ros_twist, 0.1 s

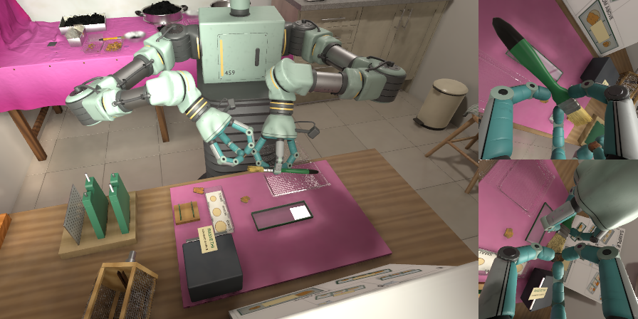R 509 -42 199, 38 66 -64, 80 10 59, 14, tips 0 -15 132, 13 7 132, -13 7 132. L 528 34 156, 49 -13 -86, 86 -11 51, 30, tips 0 25 132, 18 -11 130, -21 -12 132. Base. Camera 1051 -126 688, -73 9 -67, 12 99 1

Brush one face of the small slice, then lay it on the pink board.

right_twist: {linear: {x: 0.000, y: 0.000, z: 0.000}, angular: {x: 0.00, y: 0.00, z: 0.00}}
right_gripper: {position: 0.000}
right_thumb: {thumb_x: 0.000, thumb_y: 0.000, thumb_z: 0.000}
right_index: {index_x: 0.000, index_y: 0.000, index_z: 0.000}
right_middle: {middle_x: 0.000, middle_y: 0.000, middle_z: 0.000}
left_twist: {linear: {x: -0.060, y: -0.062, z: 0.085}, angular: {x: 0.00, y: 0.00, z: 0.00}}
left_gripper: {position: 0.015}
left_thumb: {thumb_x: 0.000, thumb_y: 0.000, thumb_z: 0.000}
left_index: {index_x: 0.000, index_y: 0.000, index_z: 0.000}
left_middle: {middle_x: 0.000, middle_y: 0.000, middle_z: 0.000}
cmd_vel: {linear: {x: 0.000, y: 0.000}, angular: {z: 0.00}}
